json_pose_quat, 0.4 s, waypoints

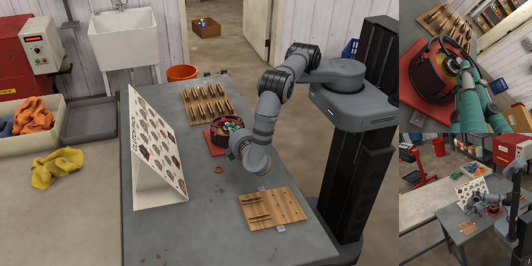R 481 -38 995, 0 -98 -22, 0 -22 98, 7. Base. Camera 771 960 1753, -13 -79 -60, -98 21 -6
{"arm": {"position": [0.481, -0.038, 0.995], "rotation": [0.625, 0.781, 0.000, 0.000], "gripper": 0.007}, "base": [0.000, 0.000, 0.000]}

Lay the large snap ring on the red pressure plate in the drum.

{"arm": {"position": [0.481, -0.038, 0.986], "rotation": [0.624, 0.781, 0.000, 0.000], "gripper": 0.000}}
